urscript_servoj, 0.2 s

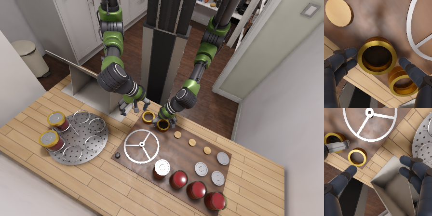R joints -26 -6 109 41 -104 94, 349 -12 190, 0 0 -100, 53 -85 0, 77, tips 0 -48 146, 12 47 146, -12 47 147. L joints -8 -28 102 38 -54 111, 295 136 47, 0 0 -100, 51 -86 0, 76, tips 0 47 145, 12 -46 146, -12 -46 146. Torso joints 807. Base. Camera 703 122 800, -56 -2 -83, -26 95 15
servoj([-0.4495, -0.1075, 1.9078, 0.7223, -1.8137, 1.6392]) # right
rq_move(99) # right
set_thumb([0.000, -0.048, 0.146]) # right
set_index([0.012, 0.047, 0.146]) # right
set_middle([-0.012, 0.047, 0.147]) # right
servoj([-0.1371, -0.4811, 1.7789, 0.6714, -0.9353, 1.9372]) # left
rq_move(101) # left
set_thumb([0.000, 0.047, 0.145]) # left
set_index([0.012, -0.046, 0.146]) # left
set_middle([-0.012, -0.046, 0.146]) # left
set_torso([0.807])
set_base([0.000, 0.000, 0.0000])

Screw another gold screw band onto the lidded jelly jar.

set_thumb([0.000, -0.048, 0.145]) # right
set_middle([-0.012, 0.046, 0.147]) # right
servoj([-0.1388, -0.4754, 1.7551, 0.6799, -0.9190, 1.9246]) # left
rq_move(100) # left
set_thumb([0.000, 0.048, 0.145]) # left
